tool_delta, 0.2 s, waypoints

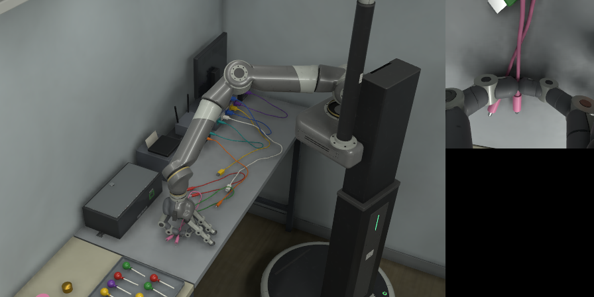R -141 1517 1521, -1 100 -4, 98 0 -18, 0, tips 0 -14 158, 30 120 161, 0 7 161, -30 124 158. Base. Camera 1523, 1 60 80, 100 -1 0

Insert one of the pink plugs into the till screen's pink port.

R500500501500500500500t500505498i500494505m500493496r500492506 B500500500
